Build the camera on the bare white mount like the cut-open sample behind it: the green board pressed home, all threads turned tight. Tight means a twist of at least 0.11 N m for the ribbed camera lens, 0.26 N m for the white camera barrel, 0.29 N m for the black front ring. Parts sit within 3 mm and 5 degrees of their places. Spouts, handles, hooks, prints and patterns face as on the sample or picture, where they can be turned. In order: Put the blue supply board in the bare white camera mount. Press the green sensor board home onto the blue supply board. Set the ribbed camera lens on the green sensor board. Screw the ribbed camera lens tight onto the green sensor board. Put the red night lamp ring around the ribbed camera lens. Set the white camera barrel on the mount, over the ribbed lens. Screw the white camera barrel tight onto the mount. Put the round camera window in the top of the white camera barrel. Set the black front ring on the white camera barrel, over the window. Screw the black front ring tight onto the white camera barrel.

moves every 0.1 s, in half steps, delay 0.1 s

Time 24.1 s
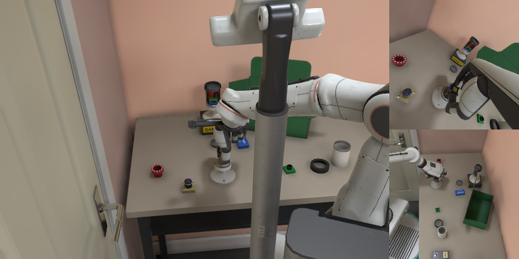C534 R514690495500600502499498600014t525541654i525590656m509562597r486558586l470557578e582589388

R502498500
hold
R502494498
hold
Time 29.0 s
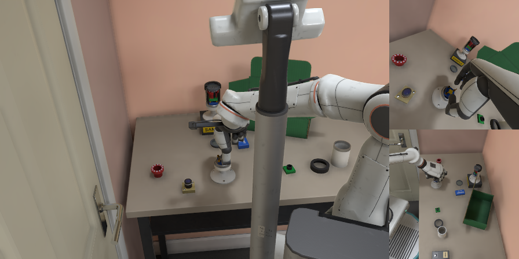C534 R515688495500600502498498600017t524539655i524594656m509562606r486557593l470556584e582589387

R572486504498476502500i501495500
R566498504500476502500t500501500
R560504506500476500500t500503500i500498500
R556506505500476498500t500499500
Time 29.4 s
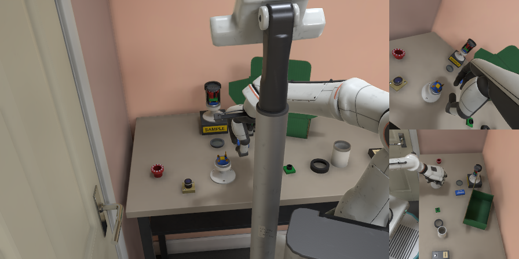C534 R527685495499600501482499598012t524542655i525589657m509561605r486557593l470556584e585591376

R552508503500476498500t500502499i500496499m500500498r500500499l501500499
R550510503500476498500t500501500i500499500m500501500r500500501l501500500
R550510503500474500500t500503499i500497499m500501500r500501500
R548512503500474500500t500501500i500501500m500501502r500500501l500500501
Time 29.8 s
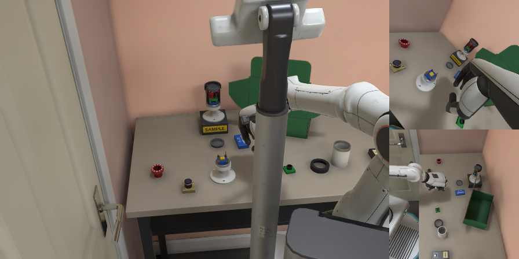C534 R538686496499600501464499593010t524543654i525587656m509561604r486557593l470556584e580592372

R548514503500474500500m500500501
R550516503498472498500t500500501
R556518505498470498500
R564524506498468500500
